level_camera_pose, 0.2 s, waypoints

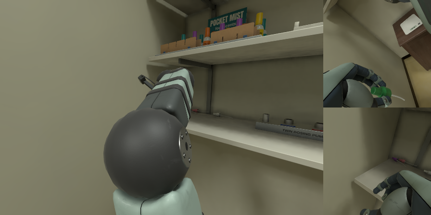R -25 117 573, -49 78 39, 52 -10 85, 22, tips 13 15 105, 13 63 106, 5 37 62, -8 33 55. L -222 417 3, -1 100 1, -26 0 -97, 14, tips 13 -25 104, 20 -51 105, 5 -51 105, -8 -36 47. Base. Head -70 10. Camera 892, 0 17 99, 100 0 0
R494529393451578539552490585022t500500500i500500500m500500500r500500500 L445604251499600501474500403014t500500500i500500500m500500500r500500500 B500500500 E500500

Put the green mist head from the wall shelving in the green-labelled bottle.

R494530396451578538552491585022i500501500 L445605253499600500474500403000t500483494i498510497m499509496r500501501 B514462462 E501500
